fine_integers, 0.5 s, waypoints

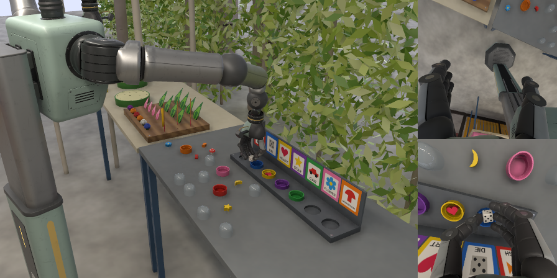R 620 -277 78, -2 5 -100, -5 100 5, 16, tips 0 -16 144, 23 12 146, 0 17 147, -23 12 146. L 300 262 460, -1 -1 -100, 1 -100 1, 126, tips 0 76 145, 23 -74 147, 0 -74 147, -23 -74 147. Base. Camera -397 -1148 780, 61 67 -43, 73 -68 -2
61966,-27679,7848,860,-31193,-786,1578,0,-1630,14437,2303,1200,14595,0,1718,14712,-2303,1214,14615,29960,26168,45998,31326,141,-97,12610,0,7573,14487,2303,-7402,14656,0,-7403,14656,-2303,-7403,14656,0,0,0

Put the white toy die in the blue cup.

64901,-27731,6753,-709,-31270,-639,83,0,-1376,14366,2303,1188,14599,0,1319,14608,-2303,1202,14619,29968,26193,45977,31324,142,-106,12610,0,7573,14487,2303,-7403,14656,0,-7403,14656,-2303,-7403,14656,-5,16,0
